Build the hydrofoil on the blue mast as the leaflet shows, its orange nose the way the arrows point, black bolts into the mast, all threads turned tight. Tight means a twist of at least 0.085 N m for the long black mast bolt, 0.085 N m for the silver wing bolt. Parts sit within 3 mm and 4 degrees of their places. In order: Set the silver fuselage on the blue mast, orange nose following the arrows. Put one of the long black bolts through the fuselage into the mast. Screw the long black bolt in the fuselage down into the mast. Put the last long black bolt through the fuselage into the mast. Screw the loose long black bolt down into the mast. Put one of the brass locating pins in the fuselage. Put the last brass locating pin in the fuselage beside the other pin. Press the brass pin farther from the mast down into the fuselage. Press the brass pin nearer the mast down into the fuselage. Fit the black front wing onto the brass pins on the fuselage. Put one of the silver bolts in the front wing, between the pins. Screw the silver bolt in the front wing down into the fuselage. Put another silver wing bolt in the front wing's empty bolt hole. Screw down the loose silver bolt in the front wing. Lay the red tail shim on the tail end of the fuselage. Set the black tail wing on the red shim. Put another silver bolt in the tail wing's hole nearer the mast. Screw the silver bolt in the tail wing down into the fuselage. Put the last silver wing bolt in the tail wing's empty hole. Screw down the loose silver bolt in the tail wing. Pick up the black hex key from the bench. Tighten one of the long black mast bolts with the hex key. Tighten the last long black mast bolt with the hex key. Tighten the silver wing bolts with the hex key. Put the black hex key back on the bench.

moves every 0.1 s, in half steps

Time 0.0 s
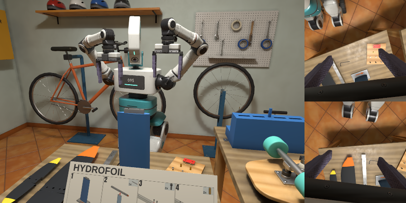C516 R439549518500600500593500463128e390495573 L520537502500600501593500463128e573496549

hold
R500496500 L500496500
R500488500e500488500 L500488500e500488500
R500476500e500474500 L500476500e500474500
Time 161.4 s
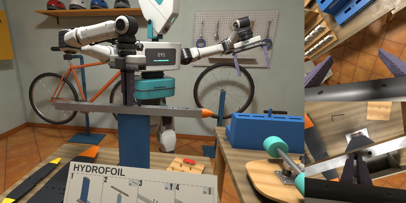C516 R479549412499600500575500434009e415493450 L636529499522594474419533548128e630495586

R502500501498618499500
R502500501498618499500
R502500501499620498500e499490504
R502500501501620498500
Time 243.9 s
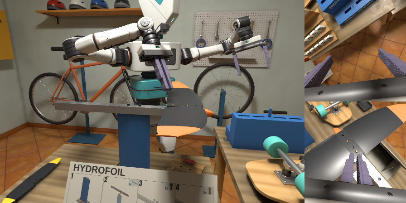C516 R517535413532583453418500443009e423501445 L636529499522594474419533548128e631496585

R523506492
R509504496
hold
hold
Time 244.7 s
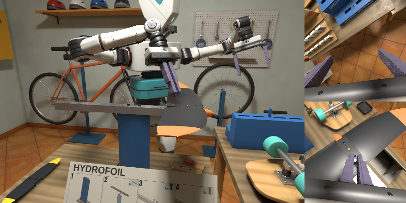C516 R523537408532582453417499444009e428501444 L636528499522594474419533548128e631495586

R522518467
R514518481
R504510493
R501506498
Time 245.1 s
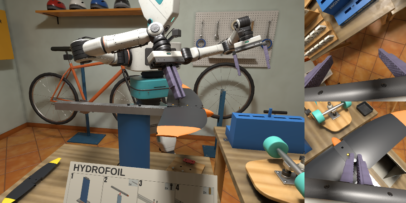C516 R525540404532582452417499444009e431502443 L636529499522594474419533548128e631495586

hold
R500500500
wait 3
R500502500500502500500
R498506499
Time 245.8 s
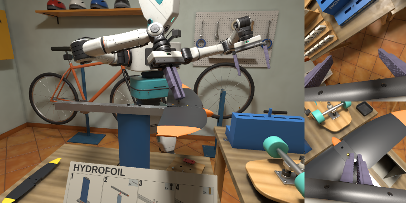C516 R525541404532582452417500444009e431503443 L636529499522594474419533548128e631495586

R499512502
R500512500501500498500
R500510500
R500510500
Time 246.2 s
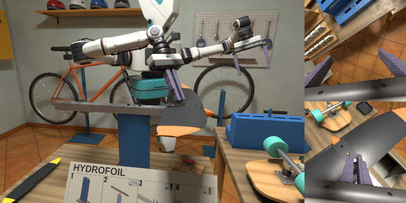C516 R525543404532582452417500445009e430504443 L636529499522594474419533548128e631495586

R500512500
R500512500
R500508500
hold
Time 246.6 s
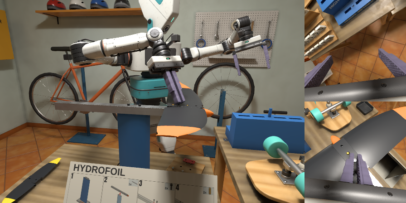C516 R525544404532581452417500445009e430505443 L636529499522594474419533548128e631495586

hold
R500500500500500500500
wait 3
R500500500500500500512
hold
hold
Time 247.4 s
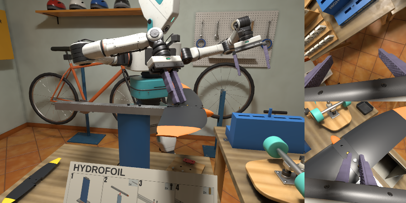C516 R525544404533581452417500445021e430505443 L636529499522594474419533548128e631495586

hold
R500502500499488510500
R501506502498458531500
R501508504495434546500
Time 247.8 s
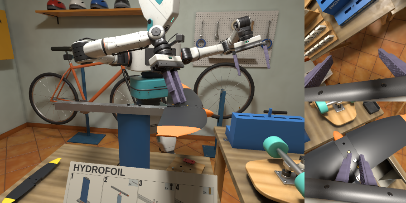C516 R526544404530585457431488429021e432503443 L636529499522594474419533548128e631495586

R498508506496422551500
R496510507499418549500
R492512506499416548500
R490512506500414544500
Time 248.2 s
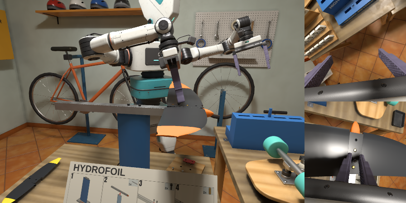C516 R526544406521593471491472404020e440499442 L636529500522594474419533548128e631495586

R489512503503414540500
R488510499506412537500
R488508497507412535500
R492504498508410529500
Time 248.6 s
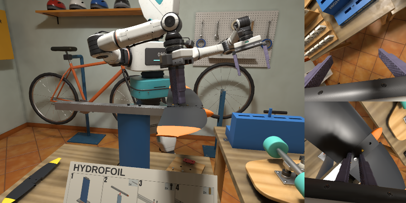C516 R524545406510599486557483420021e448497442 L636529499522594474419533548128e631495586

R496502499510408524500
R499498498511408520500
R498498499510408515500
R500498500507408510500
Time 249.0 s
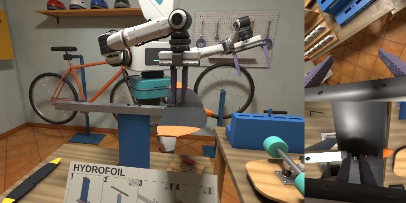C516 R524545406502600499597498475021e459496443 L636529499522594474419533548128e631495585

R500500500505408505500
R500500500499408502500
R500500500498410499500
R499500498500410500479
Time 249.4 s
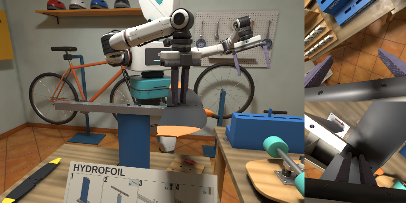C516 R524545406501600501591499541021e461496443 L636529499522594474419533548128e631495586

R499500498500408500500
R500500500500422500500
R500500500498458499500
hold
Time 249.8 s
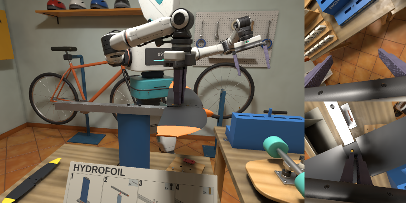C516 R524545406500600500564500577008e461496443 L636529499522594474419533548128e631495586

hold
hold
hold
R500500500500550500500
R500502500500600500500
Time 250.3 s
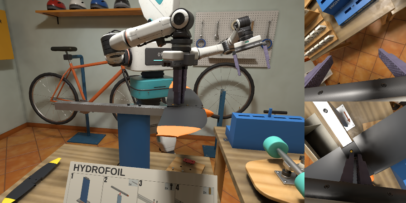C516 R524545406500600500582500558008e461496443 L636529499522594474419533548128e631495586

R500500500502618501500
R500500500502618501500
R500500500499620502500
R498500499499620502500
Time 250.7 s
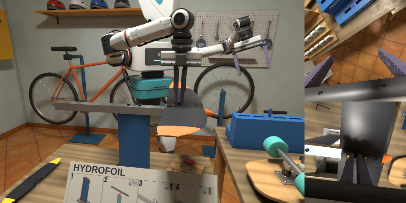C516 R524545406500600500596500473008e461496443 L636529499522594474419533548128e631495586

R498502499500620500500
R498502499500620500500
R498500499502620501500e499492502
R498500499502620501500
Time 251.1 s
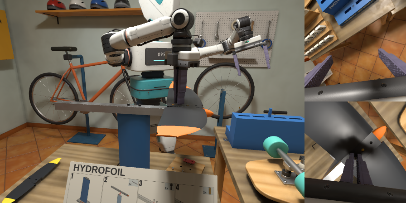C516 R524545406501600501539500408008e461495443 L636529499522594474419533548128e631495586

R498500499500620500500
R498500499499618502500
R498500499501618502500
R498500499501620502500
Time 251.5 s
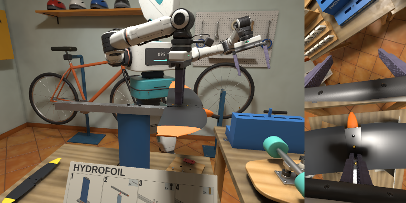C516 R524545406500600501453501412008e461495443 L636529499522594474419533548128e631495586

R498500501500620500500
R498500501500620500500
R498500501499620502500
R498500501501620502500
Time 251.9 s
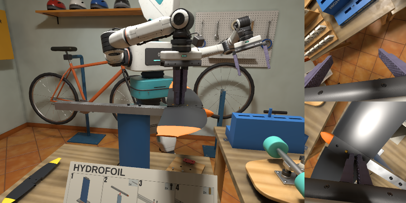C516 R524545406500600500402500482008e461494443 L636529499522594474419533548128e631495586

R499500502502620501500
R499500502502620501500
R499500502501618502500
R499500502501618502500
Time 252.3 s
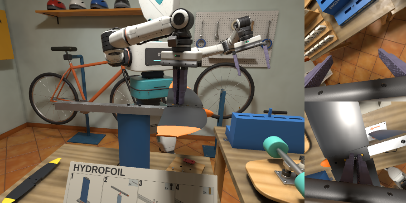C516 R524545406500600500424500565008e461494443 L636529499522594474419533548128e631495585

R499500502499620502500
R500500500500620500510
R500500500502620501508
R500500500502604501500
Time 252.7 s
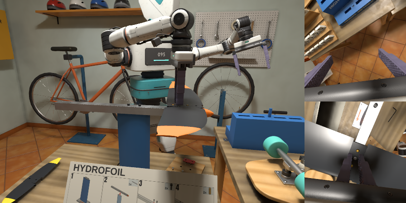C516 R524545406500600501503499600018e461493444 L636529499522594474419533548128e631495586

R500500500500520500500
R500500500498430499500
R500500500500388500500
R500500500500380500500
